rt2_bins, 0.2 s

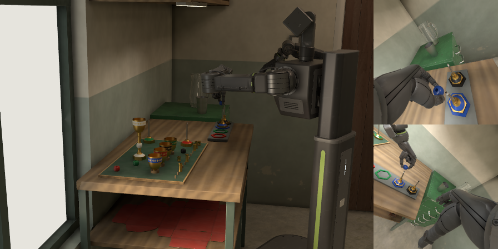R 441 -340 1029, 0 0 -100, 97 26 0, 81, tips 13 -10 103, 18 89 104, 3 90 105, -11 90 102, -24 88 86. L 572 -94 916, -7 -14 -99, -89 45 0, 10, tips 12 -24 104, 13 -55 105, 6 -38 52, -8 -36 47, -19 -35 43. Base. Camera -925 1950 1394, 63 -74 -23, -76 -65 1

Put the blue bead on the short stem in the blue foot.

0 128 128 128 128 128 128 0 128 128 128 128 128 128 128 128 128 128 128 128 128 128 128 127 127 127 128 128 128 255 128 128 128 128 128 128 128 128 128 128 128 128 128 128 128 128 128 128
